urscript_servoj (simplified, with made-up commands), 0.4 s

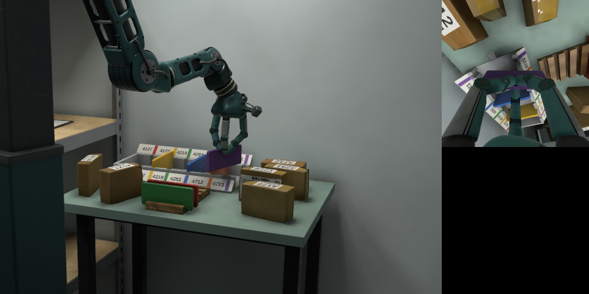R joints 0 19 80 -21 -66 -141, 546 -28 111, 0 5 -100, -82 58 3, 5, tips 0 -7 149, 7 4 149, -15 9 152. Torso joints 835. Base. Camera -704 -906 455, 79 57 -22, 59 -81 2
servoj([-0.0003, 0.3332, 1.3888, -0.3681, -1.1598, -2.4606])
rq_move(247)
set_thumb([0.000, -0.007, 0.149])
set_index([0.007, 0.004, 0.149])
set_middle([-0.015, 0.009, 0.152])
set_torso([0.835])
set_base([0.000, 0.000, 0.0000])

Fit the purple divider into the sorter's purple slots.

servoj([0.0596, 0.4784, 1.1325, -0.1280, -0.9602, -2.8272])
rq_move(255)
set_thumb([0.000, 0.001, 0.143])
set_index([-0.007, -0.004, 0.140])
set_middle([0.006, -0.003, 0.139])
set_base([0.000, 0.000, 0.0003])
